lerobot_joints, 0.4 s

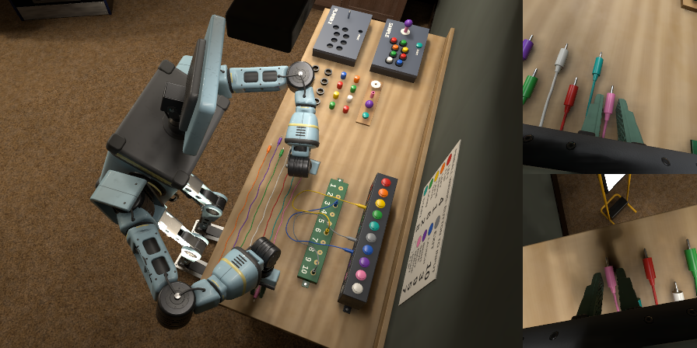R joints 126 45 -115 110 -100 90 -24, 472 -296 15, 0 -37 -93, -100 -1 0, 21. L joints 126 26 -120 105 -97 101 -12, 470 244 16, 1 63 -78, 100 0 1, 20. Torso joints 401. Base. Camera 612 -593 1396, -18 45 -87, 93 36 -1
{"right_j1.pos": 126.1, "right_j2.pos": 44.7, "right_j3.pos": -114.7, "right_j4.pos": 110.4, "right_j5.pos": -99.8, "right_j6.pos": 90.4, "right_j7.pos": -24.4, "right_grip.pos": 19, "left_j1.pos": 126.4, "left_j2.pos": 25.6, "left_j3.pos": -120.2, "left_j4.pos": 104.6, "left_j5.pos": -97.4, "left_j6.pos": 100.5, "left_j7.pos": -12.1, "left_grip.pos": 18, "t1.pos": 401.3, "forward.pos": 0.0, "left.pos": 0.0, "turn_left.pos": 0.0}

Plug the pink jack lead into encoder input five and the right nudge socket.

{"right_j1.pos": 125.9, "right_j2.pos": 44.6, "right_j3.pos": -114.8, "right_j4.pos": 110.1, "right_j5.pos": -100.0, "right_j6.pos": 90.2, "right_j7.pos": -24.5, "right_grip.pos": 0, "left_j1.pos": 126.1, "left_j2.pos": 25.4, "left_j3.pos": -120.3, "left_j4.pos": 104.5, "left_j5.pos": -97.5, "left_j6.pos": 100.4, "left_j7.pos": -11.9, "left_grip.pos": 0, "t1.pos": 401.0, "forward.pos": -0.1, "left.pos": 0.0, "turn_left.pos": 0.0}
